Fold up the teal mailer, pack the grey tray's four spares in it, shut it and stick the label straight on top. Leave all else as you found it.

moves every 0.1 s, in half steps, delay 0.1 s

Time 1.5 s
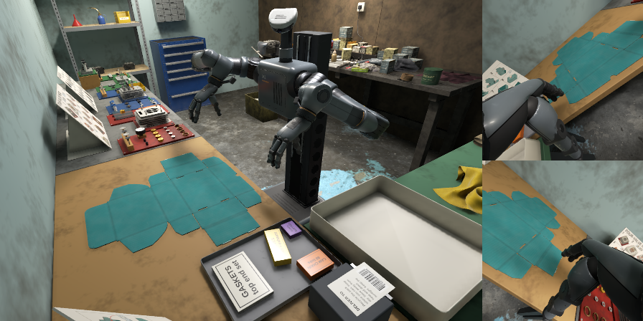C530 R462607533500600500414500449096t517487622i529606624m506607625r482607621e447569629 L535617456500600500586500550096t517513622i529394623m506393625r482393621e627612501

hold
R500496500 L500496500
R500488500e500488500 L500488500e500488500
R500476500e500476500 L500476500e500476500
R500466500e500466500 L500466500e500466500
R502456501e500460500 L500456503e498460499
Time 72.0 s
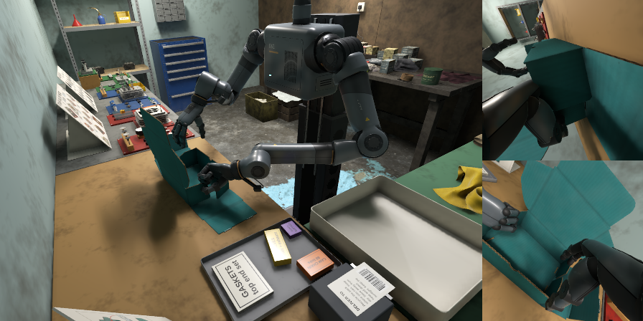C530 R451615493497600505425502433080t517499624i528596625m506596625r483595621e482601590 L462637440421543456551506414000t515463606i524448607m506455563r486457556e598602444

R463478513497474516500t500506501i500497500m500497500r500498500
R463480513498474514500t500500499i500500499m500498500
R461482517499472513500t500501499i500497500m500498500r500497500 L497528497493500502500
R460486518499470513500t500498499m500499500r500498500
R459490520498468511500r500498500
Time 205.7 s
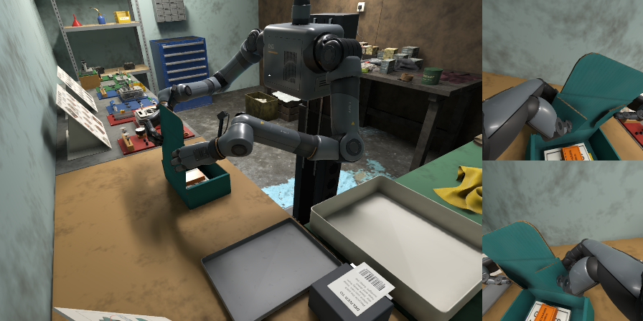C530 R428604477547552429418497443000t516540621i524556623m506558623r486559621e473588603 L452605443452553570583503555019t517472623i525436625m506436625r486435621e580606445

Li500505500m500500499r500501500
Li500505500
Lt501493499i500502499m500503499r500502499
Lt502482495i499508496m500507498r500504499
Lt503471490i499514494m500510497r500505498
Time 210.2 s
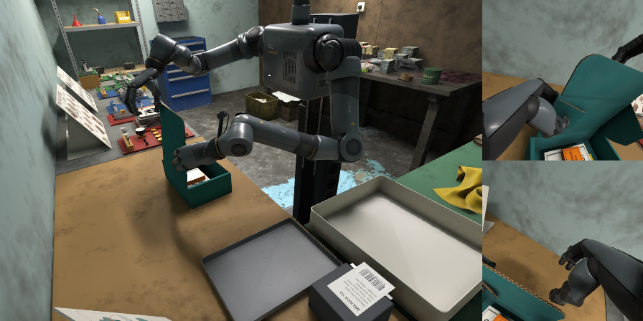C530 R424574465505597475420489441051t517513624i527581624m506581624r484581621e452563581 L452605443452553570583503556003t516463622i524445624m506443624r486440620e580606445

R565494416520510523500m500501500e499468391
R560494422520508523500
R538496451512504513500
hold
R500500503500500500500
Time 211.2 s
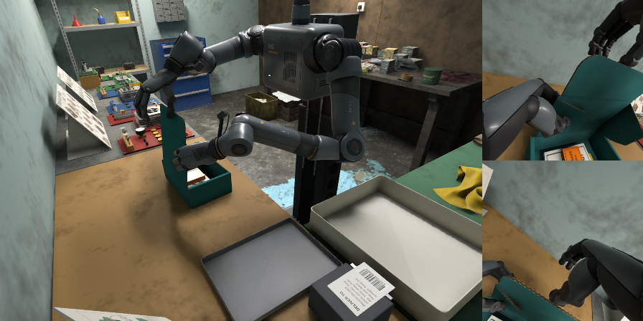C530 R437573448487599491418484444053t516512624i527581624m506582624r484582621e452556554 L452605443452553570583503555003t516463622i524445624m506443624r486441620e581605444

Le521456439
Le518452439
L497500500e514450444
Le511448448
L499500502499500502500e507448456
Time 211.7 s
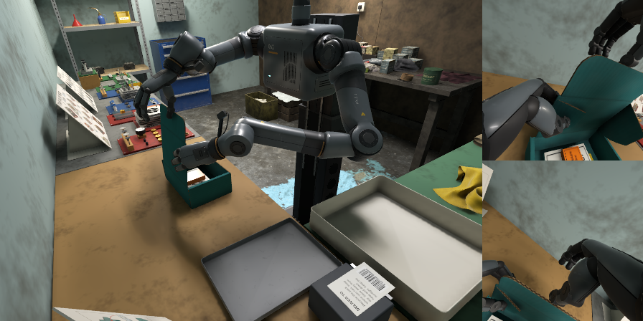C530 R437572448487599491418484444054t516511624i527581624m506582624r484582621e452556554 L452605443452553570583502555003t516463622i524445624m506444623r486441620e585594429

L500500500e505466473
R499502502t501500500
hold
hold
hold
R521504500499500502500 L502500501503500497500
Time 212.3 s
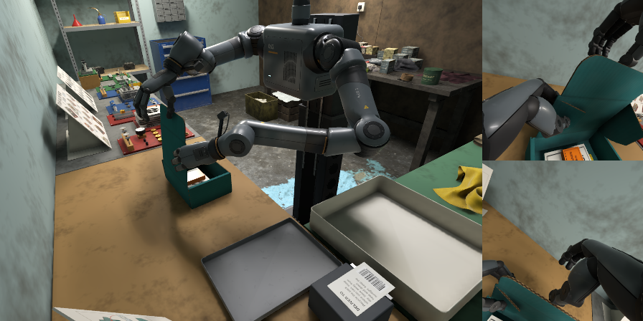C530 R437573448487599491418484444054t517511624i527581624m506582624r484582621e452556555 L452605443452553570583503555003t516463622i524445624m506444623r486441620e586587423

R543508505497500503500 L505500504505500494500
R552510516495500509500t500499500 L508502507506500490500
R553510527494502510500i500501500r500501500 L509502508509500487500
R548518531e499516523 L509504508506500490500t504477490i499511495
R543528530t500496500m500501500e499514523 L508504507504498495500t505475490i499508496m500511494r500503499
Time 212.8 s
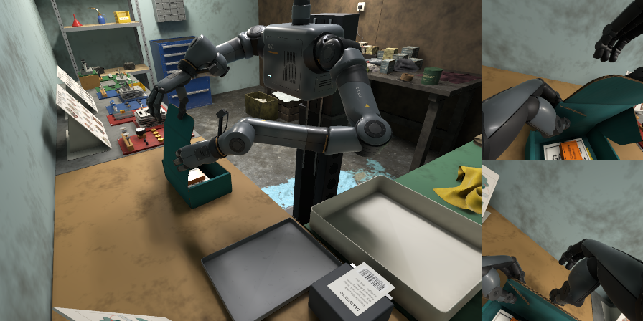C530 R446574451483598488419479445052t517513624i527581624m506582624r484582621e452559557 L454605444455553572583496555003t515465623i524448623m506444623r486439620e586585422

R539536528 L508504507500498500500
R535542527t500494500i500501500r500501500 L509504508498500506500t507472489i500504498
R532548528t500493500m500501500 L509506508494500510500
R529552528t500491500i500501500r500502501 L512508508491500513500
R522554527t499490500 L513510509491500516500t509472488i500502499
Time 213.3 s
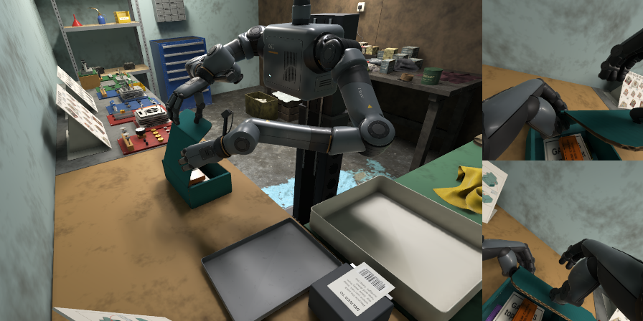C530 R458582459482597486419477446052t518514623i527583624m506583624r484583620e453564562 L457607446453553571583499555004t513468623i524451621m506443623r486438621e590587424

R516556527t498490499i500501500m500501500r500501500 L515512510489500519500
R515560526t497490499 L515514510487498521500
R512558523500498503500t496492499 L515516510486498519500
R509552521496498510500t496494500e505514528 L513514509488500516500
R505544515490500518500e504512522 L509514508491500513500t510473489
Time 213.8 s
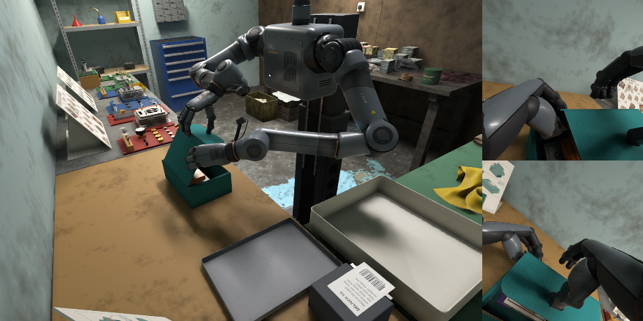C530 R463596466481597486419477446062t518506623i527584624m506584624r484584621e455572569 L461609449443552564581523554004t513467623i524450622m506443624r486437621e598593432

R503540508485500524500t498500501e507516519 L508514507494500513500
R503540505482500527500t499502500e511520515 L509514508492500512500
R499548502486500522500t499503500e511520509 L511518509488500516500
R493554499491500516500t500504500e510518506 L514520512487500521500
R493538496494500510500t500504501 L509516508491500513500
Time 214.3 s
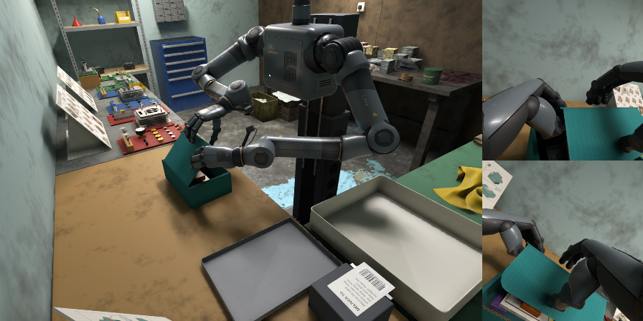C530 R465604468465590475425457450064t515504623i527584624m506584624r484584621e457576574 L463611451436549559577538551004t514467623i524449622m506443624r486437621e602597438

Rt500504501
Rt501504501
Rt501504500 Lt509474489i500504499m500513493r500505498
Rt501504500
R494506498503500500500t502504500 L499506502
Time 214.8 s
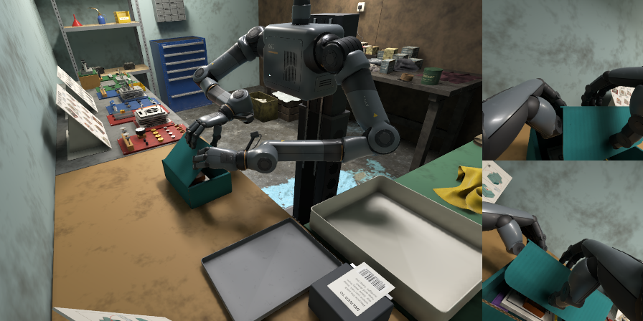C530 R464610468460587472428451452060t515507624i527584624m506584624r484584621e458577574 L465613452432547556573549548004t515466623i524449622m506442624r486437621e603597440

R490514494507498495500 L502510504499500504500
R486524488508498491500 L505516507494500510500
R491534492t502504500 L509522508487498518500
R496538499501500498500t503506501 L512526510485498524500t510474489r500504499
R498540499505500494500t503507501 L514530512483500525500
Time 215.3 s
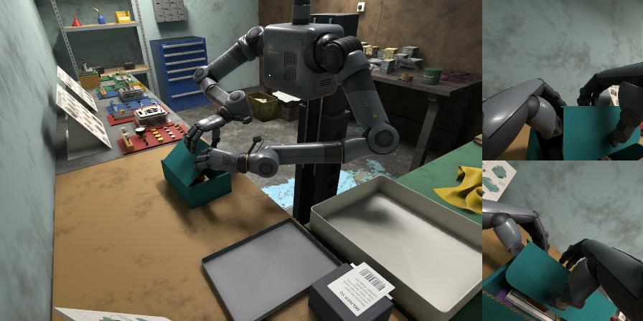C530 R463614467464590476426457449062t515506623i527584624m506584624r484584621e458578574 L466615452427543553568558545004t515466623i524449623m506442624r486438620e604599442

R497540497509500487500t504508501e501502496 L514530512485500524500t510476491i500503499m500512494r500504499
R497528497506500490500 L509522508487500518500t509483494i500499500m500510495r500503499
R496512499t503504500i500499500r500499500 L507512501490502512500t507489497m500507497r500502499
Rt500507500i500495500m500497500r501494500 L507508498491502511500t502496499m500503499r500501500
Rm500496500 L507508495491500511500t499501500m500499500r500499500
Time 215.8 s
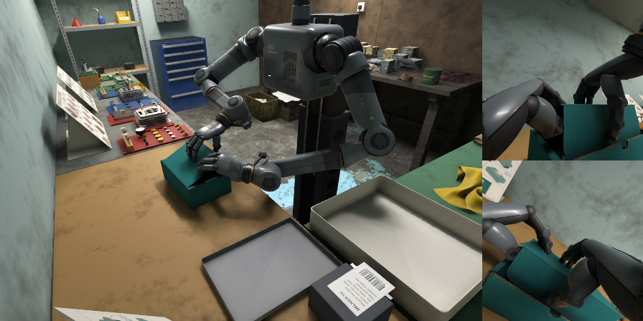C530 R464621467471593479424464447063t517505624i527585624m506586624r484584621e459579574 L468620454419535548553577535005t517465623i524446623m506442624r486437620e603600444

Rt499508500 L507506492493500508500t498502500i500501500r500498500
Ri500497500 L508506488496500505500i500502499r500499500
Rr500499500 L506506487497500503500i500501499m500500499r500499500
Rt499508500 L505504485t500501499i500500499m500498499r500497500
Rm500498500 L506504484t501507500i501490500m500491500r499491500
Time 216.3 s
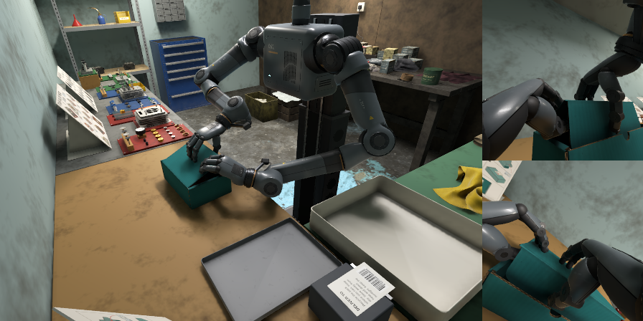C530 R464622467470593479424464447062t516505624i527583624m506585624r484580621e459579574 L470621452417531546548583530011t515469623i524443624m506439624r486436621e603600443

L507504482t501503500i501493500m500495500r500496500
L507502482t502507500i501487500m500492500r499493500
L510500479i501494501m500498500r500497500
R500504503502500501500 L515496468t501511500i501492501m500494500r499493500
R505502507 L521492457t500510500r500496500
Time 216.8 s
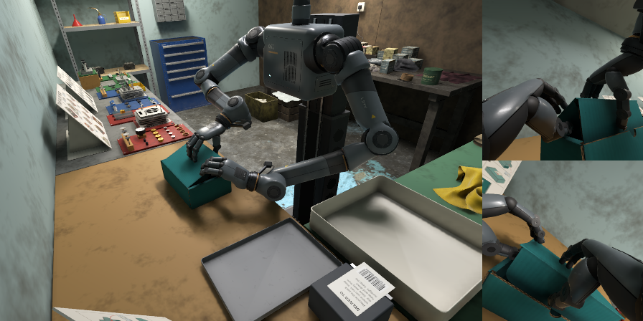C530 R464621467470593479423464447062t516505624i527583624m506585624r484580621e459579574 L472621447417532546548583530028t517475623i526431624m506431624r485427621e604598441

R512494516500500500500t499507500m500497500 L532484445r500499500
R517488526t498506500i500496500m500496500 L544478435t497504500i500499500m500499500r500503500
R522494524508500491500t499506500i500495500 L552468431500498500500t498498500
R521506516513500482500t502499500i500502500m500501500r500505500 L556462429500500497500t499496500i500501500m500501500
R515522510510500485500t502497500i500504500m500502500 L554466425501508487500t500496500i500502500m500500501r500502500
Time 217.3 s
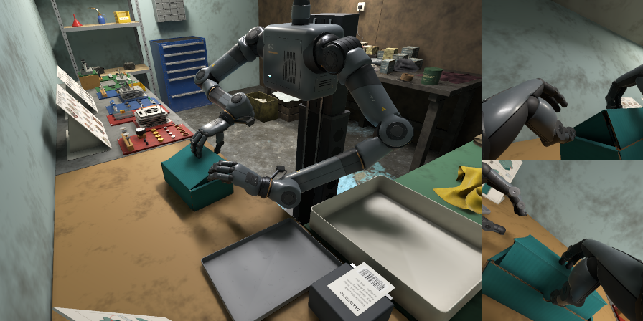C530 R468620472472594481423466446054t515512624i527581624m506583624r485579621e459580576 L482617432417532545548582530041t517484623i526427625m506427624r485426621e611589435

R510530506507500492500e503504500 L550476424503514479500t501491499i500505499m500502500
R507532504e503504500 L551482425504516474500t500497500i500501500m500501500
R503530503e504508501 L554486428501516472500t500496500i500502500m500502500
R503526503i500499500m500498500e506508502 L556488432498516475500t500501501i500499500
R503526503e506508502 L556488432496512478500t500498500i500501500m500501500r500501500
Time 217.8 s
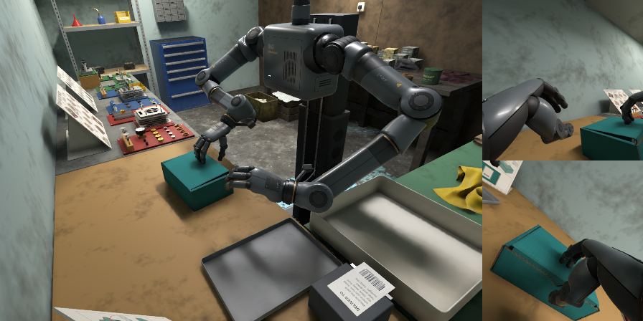C530 R470626473478597486421474445060t517509624i527585624m506586624r484584621e460581576 L496611414428544554564572526032t517477623i526430624m506428624r485428621e615565421

R502526501m500496501e504506501 L559492432493508478500t500500501i500499500
Rm500495502 L562494432491506479500r500501500
Ri500496501m500493502 L565496434490502484500i500500501m500501500
L568496437488498487500t500499500i500500501r500501500
Ri500495501m500492502 L572498441485492490500i500501500
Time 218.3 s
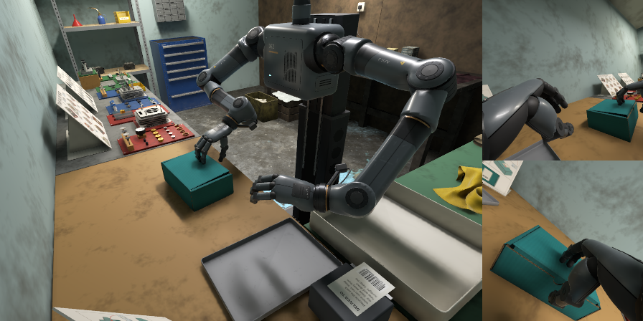C530 R471627474476596484421471446062t517509624i527587624m506588624r484584621e461582577 L515609394445562555580558515031t517477624i526429625m506429625r485429621e615548417

L574498442482488493500i500501499m500501500r500501500
Rm500491501 L577502445480484496500
Ri500495500m500490501 L580502448479480497500i500501500m500501500r500501500
L578504453477476499500
Ri500495499m500490501 L574504458477474502500t500499500m500501500
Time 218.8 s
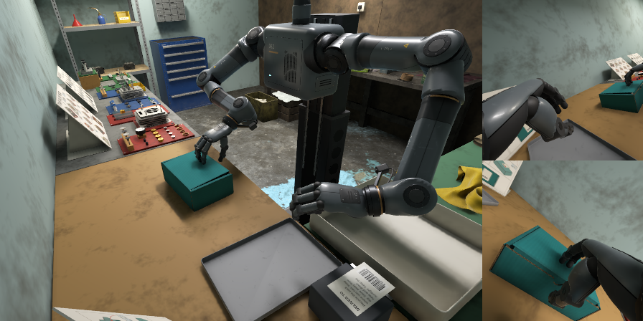C530 R471627474475596484421471446061t517509624i527586625m506588624r484584621e461582577 L535608379443573538582556515029t517476624i526430624m506431625r485430620e618533419

Rm500489501 L570506462479472503500
Ri500495500 L568508464480470504500
Ri500496500m500488501 L567510466480470504500
L564508469482470503500t500499500i500501500r500501501
Rm500488500 L563508470482468503500
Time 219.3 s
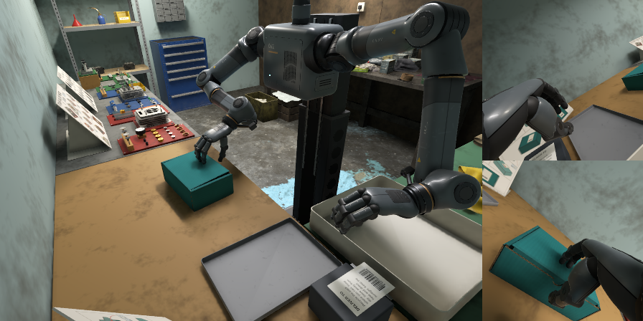C530 R471627473475596484421470446060t517509624i527583625m506587625r484584621e461582576 L557610366435576504574562525027t517475624i526431625m506432624r485431620e609519419

L560510470483468504500r500501500
L558512473483468504500
Ri500498500m500487500 L555514471485470503500t500499500r500501500
Rm500487499 L537528461490478496500i500501500m500501500r500501500
L515544452496486489500t500498500m500502500
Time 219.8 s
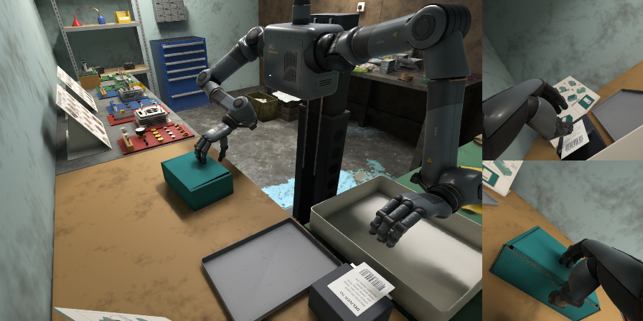C530 R471627473475596484421470446059t517509624i527583625m506586625r484584621e461582576 L573612359436572475564569534026t517475624i525432625m506432624r486432621e610520419

Ri500499500m500486499 L491556458501494487500i500501500r500501500
L472556471503498487500
Rm500486499 L476536485
L490512494
Ri500500501
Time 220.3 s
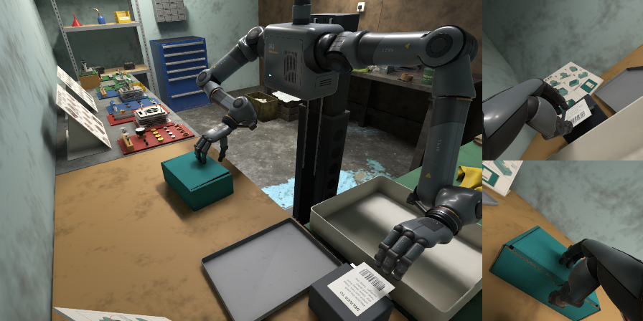C530 R470627473475596484421470446059t517509624i527583624m506586625r484584621e461582577 L573624349445577468567564539023t517473624i525433625m506433624r486433621e621532421

Ri500501501m500485499
hold
Ri500501500
Ri500501500m500484498 L497502497
L494504498
Ri500501500m500484498
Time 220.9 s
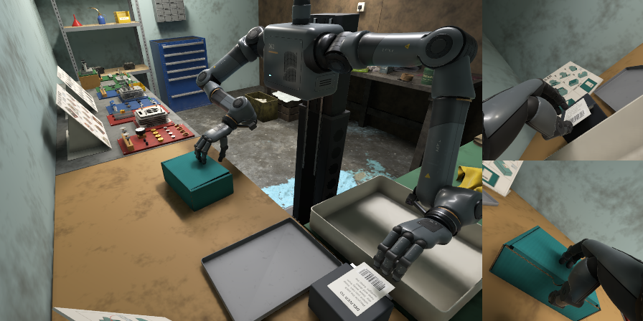C530 R471627473476596484421471446059t517509624i527583625m506586625r484584621e461582577 L573625349445577468567563539023t517473624i525433625m506433624r486433621e621532421

Ri500501500m500484498
L498500499
Ri500501500m500483498
R503516503
R503500503
R503486503504500493500
R502474501
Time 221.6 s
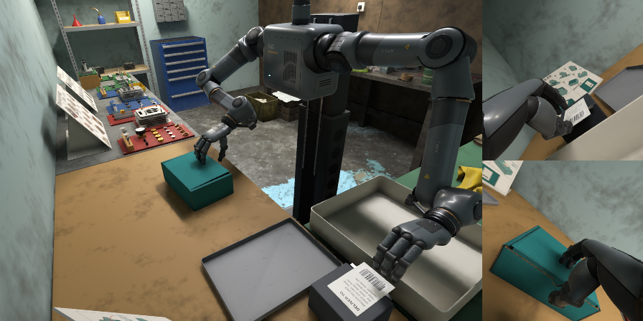C530 R470626473477596485421472445057t517509624i527585625m506581624r484584621e461581576 L572625348445577468567563539023t517473624i525433625m506433624r486433621e621532421

R500472500m500498500
R500484500m500511502
Rm500514502
Rm500512501
hold
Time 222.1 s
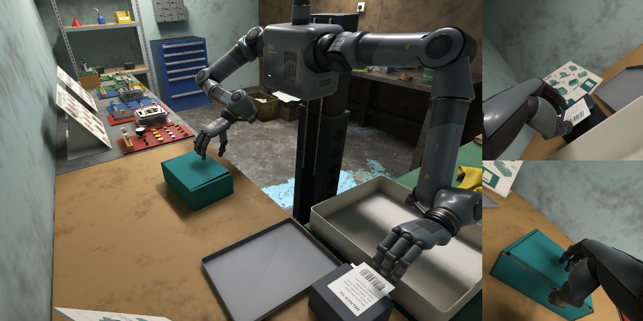C530 R471622474479597486421474445056t517509624i527585625m506578625r484584621e460580577 L572625349445577468567563539023t517473624i525433625m506433624r486433621e621532421

L512480508500500503500t499501500m500499500r500499500
L530442521498500509500
R499500502 L517428539497502513500t500502500i500499500
L478442555504504514500
L443460562504510514500m500499500r500499500
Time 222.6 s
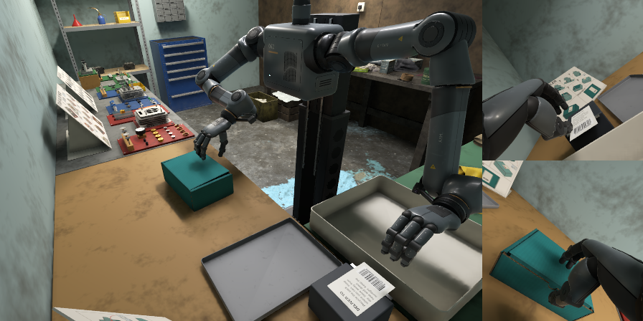C530 R471622474479597486421474445059t517509624i527585625m506584625r484584621e460580577 L576615353441574467563567538024t517474624i525433625m506433624r486432621e613522419

L423474561493518515500
L416482557485524514500t500501500i500499500m500499500r500499500
L415482556483526514500
L413482557484526512500i500499500m500499500r500499500
L413484557485526511500i500499500
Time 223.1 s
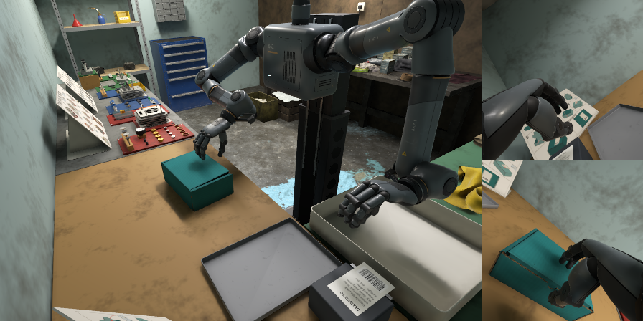C530 R471622474479597486421475445059t517509624i527585625m506584625r484584621e460580577 L556607369428564473559577523027t517475624i525432625m506432625r485431621e605515419

L413484557489524509500t500501500i500499500m500499500r500499500
L415484556491524508500m500499500
L416488557495522506500t500502500i500499500m500499500r500499500
L416490557498520506500m500499500
L416492557503516505500i500499500m500499500r500499500
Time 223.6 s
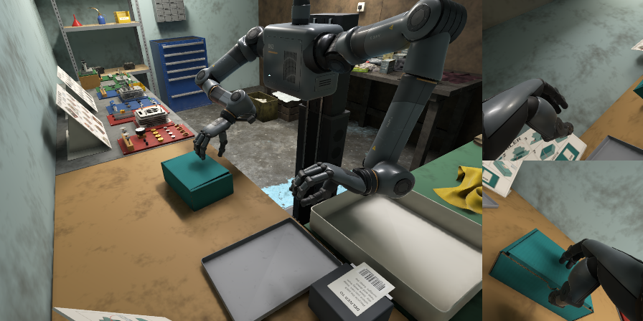C530 R471622474479597486421475445059t517509624i527585625m506584625r484584621e460580577 L532603385418555485555583501029t517476624i526430625m506430625r485430621e607517419

L416492560509512502500i500499500m500499500r500499500
L419496560514510502500t500501500i500498500m500499500r500499500
L420502558521506500500i500499500m500499500r500499500
L425506556525502498500t500502500i500499500m500499500r500499500
L427508556531498498500m500499500r500499500
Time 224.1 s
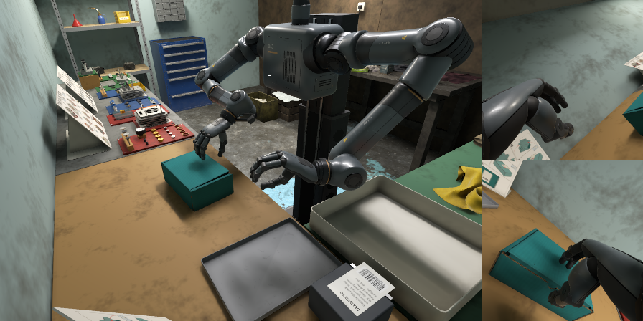C530 R471622474479597486421475445059t517509624i527585625m506584625r484584621e460580577 L509601402415553499553585504032t517477624i526428625m506429625r485429621e617531419

R497504500497498503500 L434510554535494499500i500499500m500499500r500499500
R494510498492498512500e497498503 L441512550537492497500m500499500r500499500
R490516496488496516500 L447516546537490497500t500501500i500499500m500499500r500499500
R490516496487496515500 L455518543537490497500
R493514499490498512500 L462518541537488497500
